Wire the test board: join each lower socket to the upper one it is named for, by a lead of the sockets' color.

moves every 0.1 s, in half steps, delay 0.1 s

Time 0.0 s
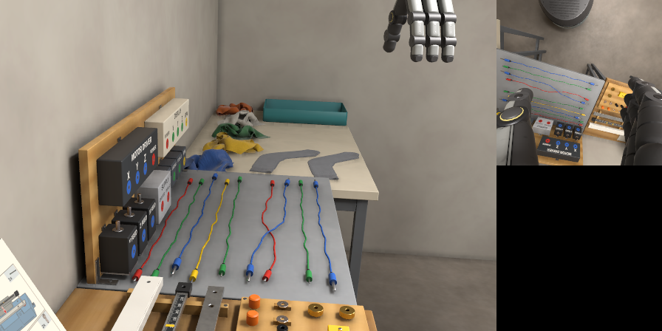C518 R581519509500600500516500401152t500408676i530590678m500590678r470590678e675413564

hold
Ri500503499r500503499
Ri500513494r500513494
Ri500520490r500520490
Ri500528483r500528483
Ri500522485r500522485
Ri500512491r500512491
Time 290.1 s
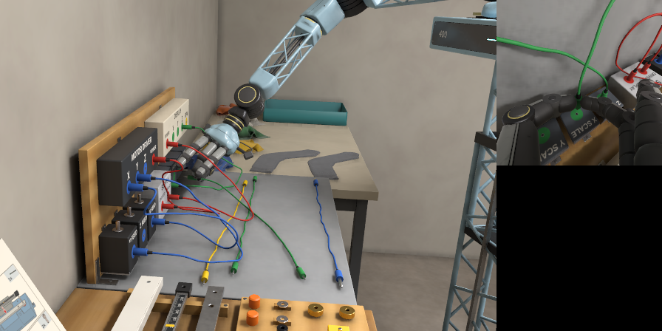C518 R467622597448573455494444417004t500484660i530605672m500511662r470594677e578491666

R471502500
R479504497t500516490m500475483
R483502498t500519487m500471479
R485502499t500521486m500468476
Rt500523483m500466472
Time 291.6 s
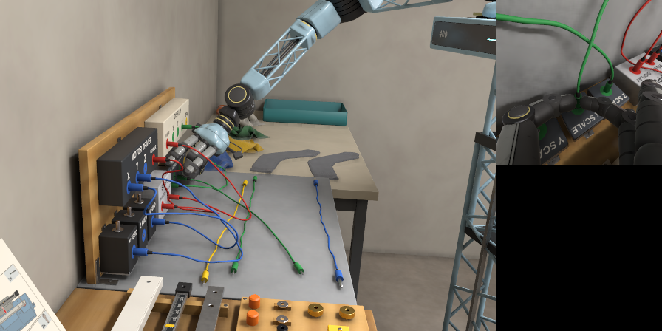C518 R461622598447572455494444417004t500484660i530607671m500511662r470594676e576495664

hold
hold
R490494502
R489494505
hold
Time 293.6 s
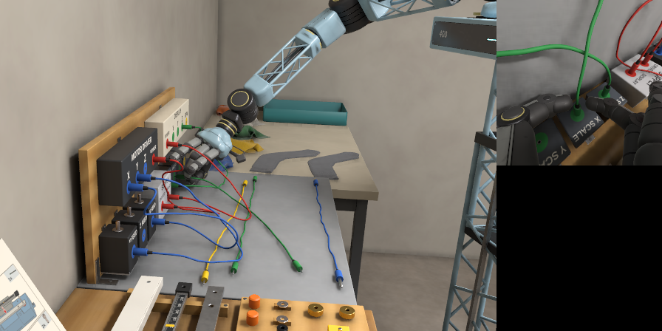C518 R463624596447569450493438422020t500477658i530618662m500520660r470615665e581503666

Rt500503500m500498500r500507494
R500502500t500505500i500502498m500495500
Rt500505500
R498500500t500504500m500495500
Rt500504500m500495500
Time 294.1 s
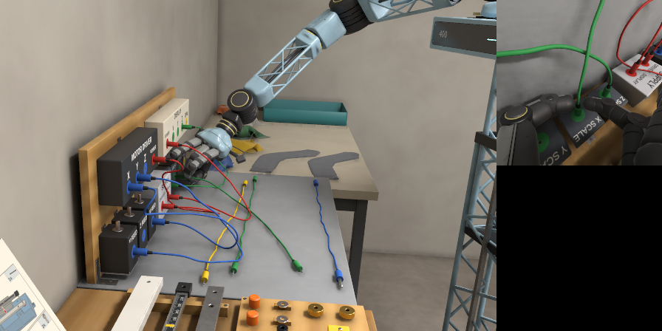C518 R463624596447569450493438422011t500481658i530624657m500516660r470624657e582504667

Rm500495500
Rt500504500m500495500
Rt500504500m500495500
Rt500504497i500499501m500493496r500499501
R496500499t500513491i500495504m500478485r500494505
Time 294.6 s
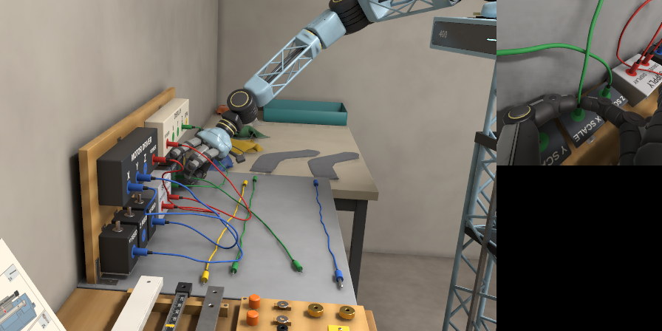C518 R463624596447569450493438422003t500485659i530624657m500511661r470624657e582504666

R490500500t500521485i500493506m500467474r500493506
R486500501t500523484i500492506m500465471r500492506
R482498502i500492506m500466472r500492506
R478498503i500492506m500466473r500492506
R477498505i500492505r500492505
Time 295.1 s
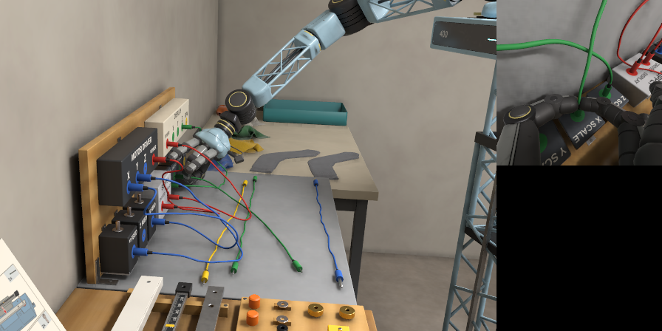C518 R461624596447569450493438422000t500487656i530615664m500509658r470614665e581504666

R480498504t500521486i500492505r500492505
Ri500492505r500492505
Ri500492505r500492505
Ri500492504r500492505
Ri500492504r500493503
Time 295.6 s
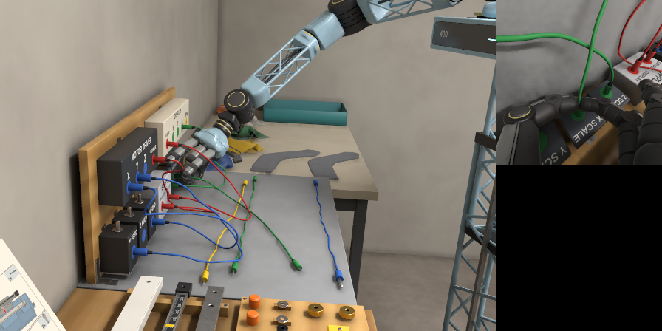C518 R460624596447569450493438422000t500487656i530603672m500509658r470602673e580505665

R480496504i500493503
R478496503
Rr500498501
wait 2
R490496502t500519488i500503499m500469477r500502499
R500496500t500507495i500514493m500485490r500514493
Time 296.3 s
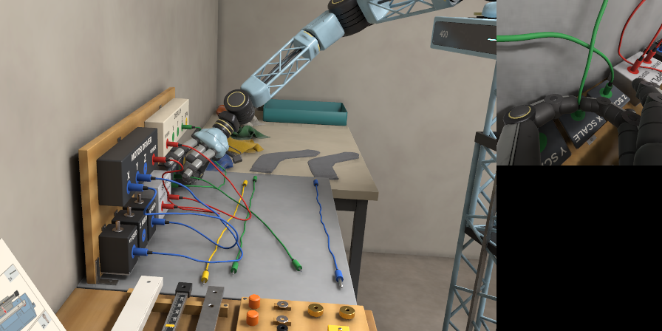C518 R460625596447569450493438422000t500487656i530595676m500509658r470595676e580505665

R502498500t500494501i500519490m500505500r500524486
Rt500489502i500522486m500513501r500522486
Rt500489503i500517487m500515502r500517487
Rt500491502i500511491m500511502r500507494
Rt500497501i500506495m500504501r500505496
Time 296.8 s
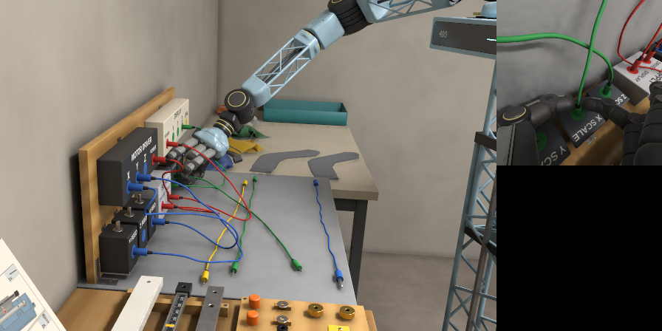C518 R460624596447569450493438422017t500479658i530619662m500519659r470619662e581504666

R502498502t500499499m500499500r500502498
R515490505m500499500
R529482510t500501500r500502498
R542472515508500498500
R551468517514498497500
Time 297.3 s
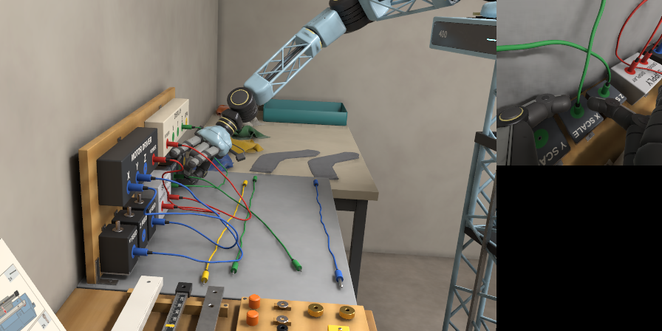C518 R464622597447569450493438422024t500475657i530625657m500522660r470622660e583502668

R550468511520498496500
R549472509521498495500
R547470510524498497500
R559472509523494495500
R569470507523492495500
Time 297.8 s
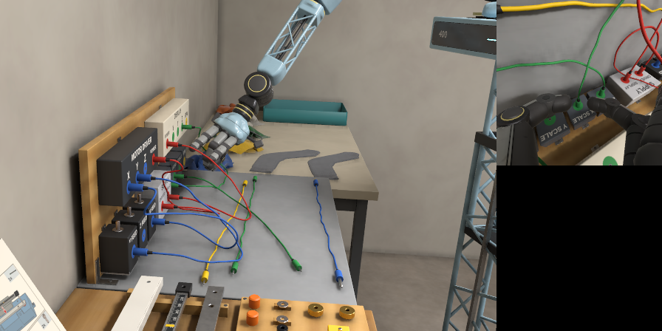C518 R477615601449577462493453412023t500476658i530625657m500522660r470622659e575471664

R580474502523486493500
R593480495521480493500
R602484489519476492500
R608486486519472492500
R599488478517468492500
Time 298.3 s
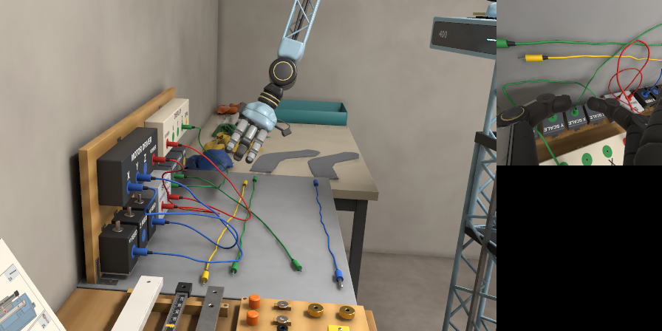C518 R500608602457586471504470405023t500476658i530625657m500522660r470622659e568444652

R586492464515466493500
R569494454513464495500
R553496445511462495500
R539498438509462496500
R526500435508462498500
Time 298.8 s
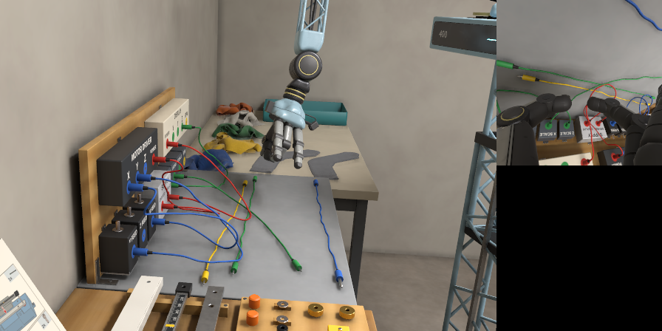C518 R521606593469591472533482407023t500476658i530625657m500522660r470622659e561432638

R515502431506462499500
R506502427506462499500
R504500425504462499500
R503500423504462499500
R504502425504462499500
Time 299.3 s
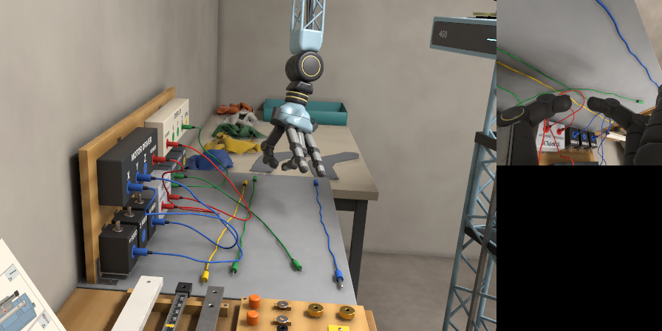C518 R525606574480593468563487423023t500476658i530625657m500522660r470622659e552430623

R502502426504462501500
R502502428502462502500
R504500427502462502500
R504500427502462502500
R501502424505462503500
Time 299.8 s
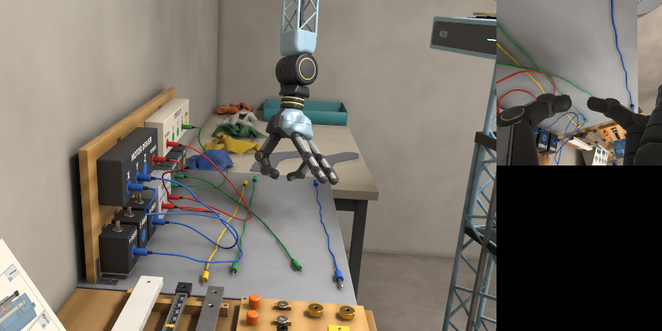C518 R526607555491594466586490450023t500476658i530625657m500522660r470622659e545431609

R503506421505462503500
R504506417503462503500
R506510417502462502500
R505514415503462503500
R508520408503464503500
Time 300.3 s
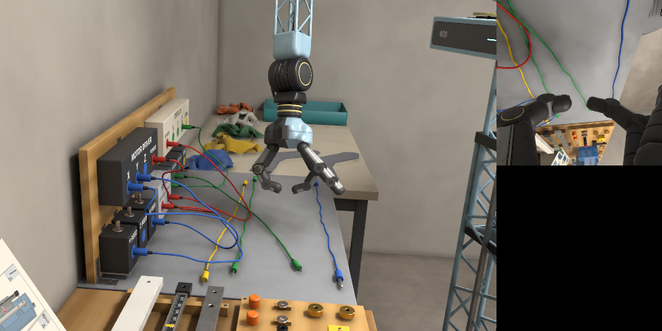C518 R527608534501595468598493483023t500476658i530625657m500522660r470622659e539434594

R508522408503466505500e477522407
R511526411503470505500e480522404
R509526412501472506500e483524407
R508526416501474504500e487526417
R508526424501476504500
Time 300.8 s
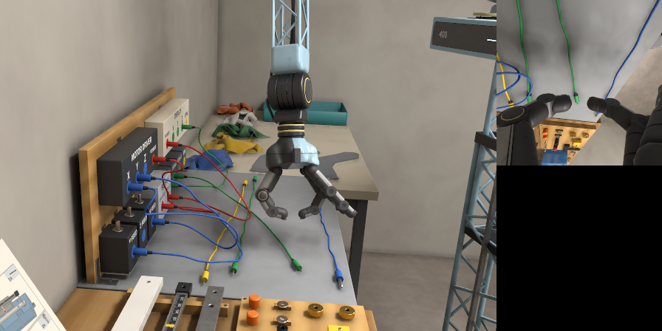C518 R529615510506596472599498514023t500476658i530625657m500522660r470622659e533441572

R507518447501482504500
R503506477500492502500
hold
hold
hold
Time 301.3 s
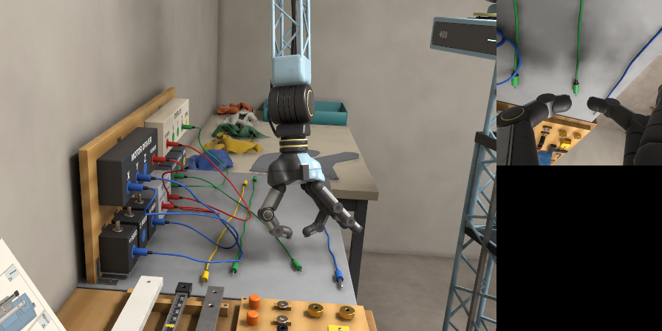C518 R531618498508596474596499526023t500476658i530625657m500522660r470622659e531445561

hold
R502526491500498500500
R502550483
R502558481500498500500
R501550485500498500500
